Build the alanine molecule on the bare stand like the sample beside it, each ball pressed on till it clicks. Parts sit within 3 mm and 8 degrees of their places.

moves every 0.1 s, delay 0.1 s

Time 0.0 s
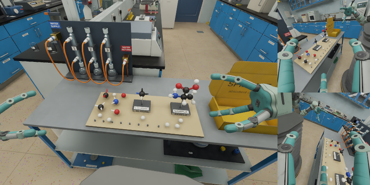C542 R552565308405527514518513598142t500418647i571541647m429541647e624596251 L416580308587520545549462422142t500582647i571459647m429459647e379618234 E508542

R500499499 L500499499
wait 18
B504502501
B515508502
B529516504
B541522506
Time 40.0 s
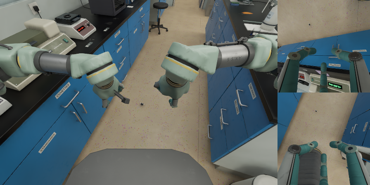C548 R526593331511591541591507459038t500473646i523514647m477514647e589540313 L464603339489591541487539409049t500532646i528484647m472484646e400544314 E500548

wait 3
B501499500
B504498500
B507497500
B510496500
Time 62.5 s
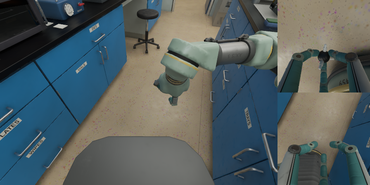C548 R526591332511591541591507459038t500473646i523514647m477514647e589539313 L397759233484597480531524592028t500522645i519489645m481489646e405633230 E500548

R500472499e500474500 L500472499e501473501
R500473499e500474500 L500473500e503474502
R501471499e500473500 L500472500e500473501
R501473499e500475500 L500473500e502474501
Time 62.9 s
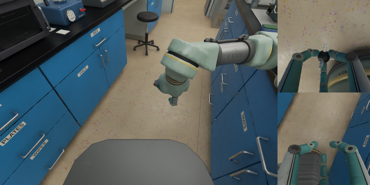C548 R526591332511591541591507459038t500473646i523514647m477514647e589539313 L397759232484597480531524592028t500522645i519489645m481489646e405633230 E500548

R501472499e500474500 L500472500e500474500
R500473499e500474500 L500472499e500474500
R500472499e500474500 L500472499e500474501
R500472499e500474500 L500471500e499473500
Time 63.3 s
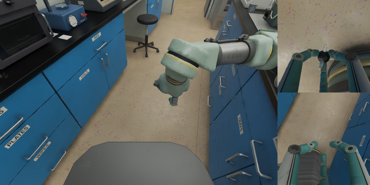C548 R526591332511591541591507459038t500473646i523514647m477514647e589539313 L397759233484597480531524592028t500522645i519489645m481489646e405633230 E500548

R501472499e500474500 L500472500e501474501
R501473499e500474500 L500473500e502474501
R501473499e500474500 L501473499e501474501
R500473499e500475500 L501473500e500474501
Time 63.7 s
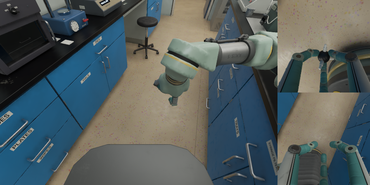C548 R526591332511591541591507459038t500473646i523514647m477514647e589539313 L396759232484597480531524592028t500522645i519489645m481489646e405633230 E500548

R500473499e500475500 L500473500m516509492e500474501
R500473499e500476500 L500474500e502475502
R501476499e500477500 L500476500e507477504
R501480499e500480500 L501480500e513480507
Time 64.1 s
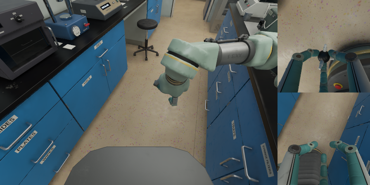C548 R526591332511591541591507459038t500473646i523514647m477514647e589539313 L396759232484597480531524592028t500522645i519489645m481489645e405633230 E500548

R501486499e500486500 L500485499e511485506
R501491499 L500490500e507491504
Le501496501
hold
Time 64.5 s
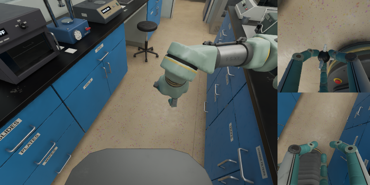C548 R526593332511591541591507459038t500473646i523514647m477514647e589540314 L397761232484597480531524592028t500522645i519489645m481489645e409635232 E500548

hold
L502498507501501499500
L505497517501502498500
L510495534503503497500
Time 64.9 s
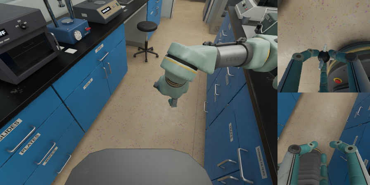C548 R526593332511591541591507459038t500473646i523514647m477514647e589540313 L397761233484597480531524592028t500522645i519489645m481489645e409635232 E500548

L514493547504505496500
L517491558505506495500
L519489563505507494500
L519487566506508494500
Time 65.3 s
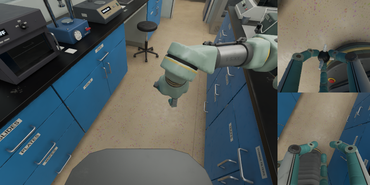C548 R526593332511591541591507459038t500473646i523514647m477514647e589540313 L401759246488598485537519591028t500522645i519489645m481489645e407634237 E500548

L519484565506508494500
L520481564506509494500
L521479563506509494500
L522477563506509494500
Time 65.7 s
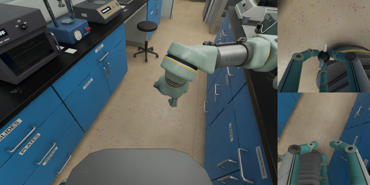C548 R526593332511591541591507459038t500473646i523514647m477514647e589540313 L407755269494599492546510588028t500522645i519489645m481489645e405632246 E500548

L521475562506509494500
L522472561506510494500
L522469559506511494500
L523467558506511495500i486506494
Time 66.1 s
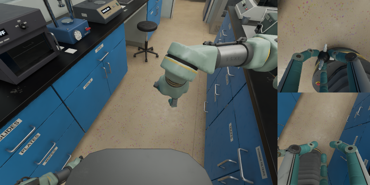C548 R526593332511591541591507459038t500473646i523514647m477514647e589540313 L416746293501600500557499582028t500522645i519489645m481489645e402628257 E500548

L522465557507511495500
L523462555507512495500
L523460553507512495500
L524458551507513495500
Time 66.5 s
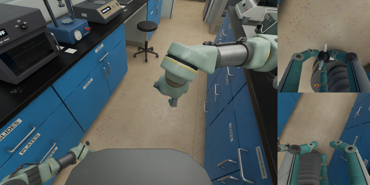C548 R526593331511591541591507459038t500473646i523514647m477514647e589540313 L423737309506600506566491575028t500522645i519489646m481489645e400625263 E500548

L524456550507513495500
L524454547506514495500
L524451545507515495500
L525449543507516496500
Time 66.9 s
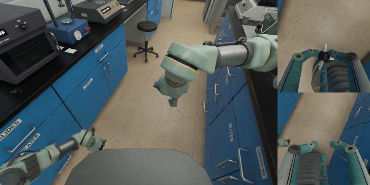C548 R526593331511591541591507459038t500473646i523514647m477514647e589540313 L431723327514598512576482563028t500522645i519489646m481489645e398619272 E500548

L525447540507516496500
L525445537507516496500e496481523
L525443534507517496500e495480521
L525441531508518497500
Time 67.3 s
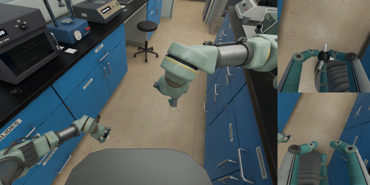C548 R526593331511591541591507459038t500473646i523514647m477514647e589540313 L440706341521596517585473546028t500522645i519489646m481489645e395613280 E500548

L525439528508519497500
L525438524508520498500
L525437520508521498500
L525436515509522498500
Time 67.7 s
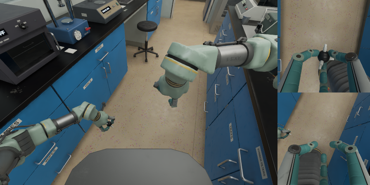C548 R526593331511591541591507459038t500473646i523514647m477514647e589540313 L449683352529593520592467521028t500522645i519489646m481489645e392602288 E500548

L524434512509523499500
L524433506509524500500
L524432502509526500500
L522433496509527501500
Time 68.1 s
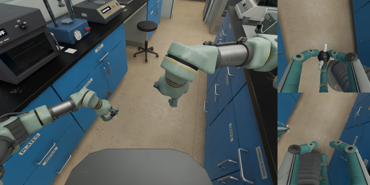C548 R526593331511591541591507459038t500473646i523514647m477514647e589540313 L457665356535591521594465496028t500522645i519489646m481489645e390595292 E500548

L521433491510528501500
L520433485510529503500
L517433480510530503500
L515435474510532505500
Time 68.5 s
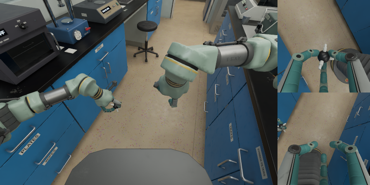C548 R526593331511591541591507459038t500473646i523514647m477514647e589540313 L464642354540589520587469462028t500522645i519489646m481489645e387583297 E500548

L512438469511533505500
L509442464511533507500
L506448463510532507500
L503458467508527506500m516510491
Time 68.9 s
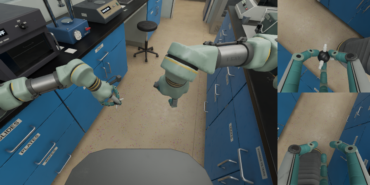C548 R526593331511591541591507459038t500473646i523514647m477514647e589540313 L468621345542590516568481429028t500522645i519489646m481489645e383570300 E500548

L501471475505520505500
L501484485503511503500
L501492493
hold
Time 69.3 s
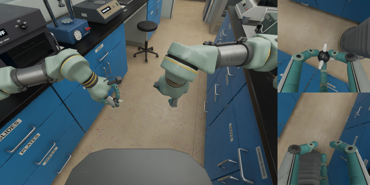C548 R526593331511591541591507459038t500473646i523514647m477514647e589540313 L469610336539591512548491413028t500522645i519489646m481489645e381561301 E500548

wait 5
L501498498
hold
hold
hold
hold
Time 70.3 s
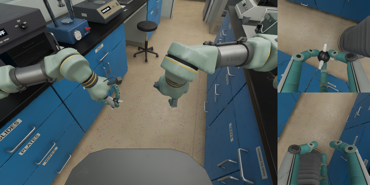C548 R526593331511591541591507459038t500473646i523514647m477514647e589540313 L469609335539591512547491412028t500522645i519489646m481489645e382561301 E500548

hold
B497501500
B492503500
B487505500
B483506499
L499498497 B479508499
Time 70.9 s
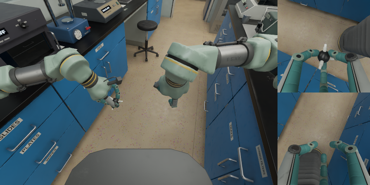C548 R526593331511591540591507459038t500473646i523514647m477514647e589540312 L469610334539591512547491412028t500522645i519489646m481489645e381560299 E500548

B474510499
B470511499
B466512499
B463514499
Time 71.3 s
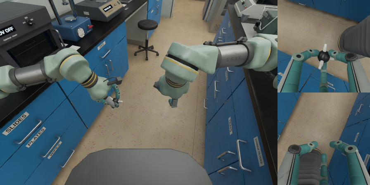C548 R526593331511591541591507459038t500473646i523514647m477514647e589540312 L469610334539591512547491412028t500522645i519489646m481489645e381561300 E500548

B459515499
B455517498
B452518498
B449519498
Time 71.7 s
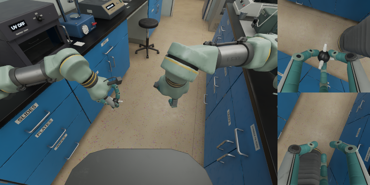C548 R526593331511591541591507459038t500473646i523514647m477514647e589540312 L469610334539591512547491412028t500522645i519489646m481489645e381561300 E500548

B445520499
B442521499
B439523498
B437524498
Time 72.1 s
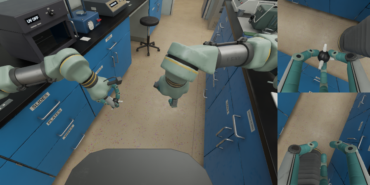C548 R526593331511591541591507459038t500473646i523514647m477514647e589540312 L469610334539591512547491412028t500522645i519489646m481489645e381561300 E500548

B435525498
B433525498
B430525497
B429526497
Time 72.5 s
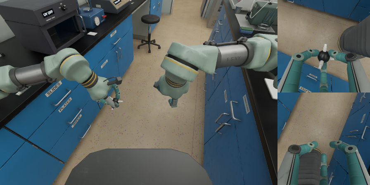C548 R526593331511591541591507459038t500473646i523514647m477514647e589540313 L469610335539591512547491412028t500522645i519489646m481489645e382561300 E500548

B428527498
B427528498
B425528498
B425528497
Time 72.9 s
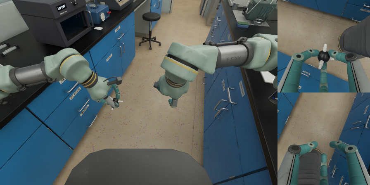C548 R526593331511591541591507459038t500473646i523514647m477514647e587540309 L469610335539591512547491412028t500522645i519489646m481489645e380561297 E500548

B424528497
B424528498
B424528498
B425528498
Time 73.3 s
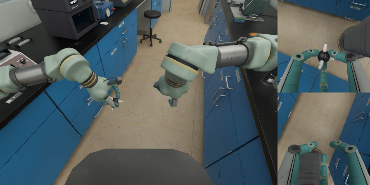C548 R526593331511591541591507459038t500473646i523514647m477514647e589540313 L469610335539591512547491412028t500522645i519489646m481489645e382561300 E500548

B426528497
B427527498
B428526498
B429526498
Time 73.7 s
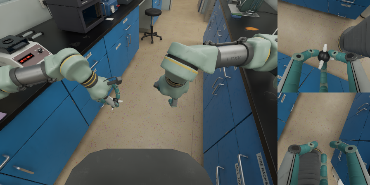C548 R526593331511591541591507459038t500473646i523514647m477514647e589540313 L469610335539591512547491412028t500522645i519489646m481489645e382561301 E500548

B431526497
B433525497
B435524498
B437524498
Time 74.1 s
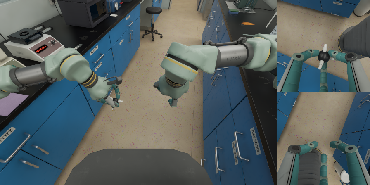C548 R526593331511591541591507459038t500473646i523514647m477514647e589540313 L469610335539591512547491412028t500522645i519489646m481489645e382561301 E500548

B439523498
B442521498
B445520499
B449519499
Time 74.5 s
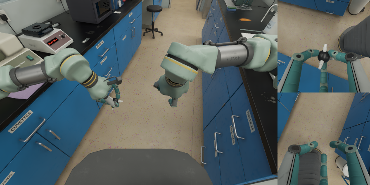C548 R526593331511591541591507459038t500473646i523514647m477514647e589540313 L469610335539591512547491412028t500522645i519489646m481489645e382561301 E500548

L501499500 B452518498
B456517498
B459515498
B463514499
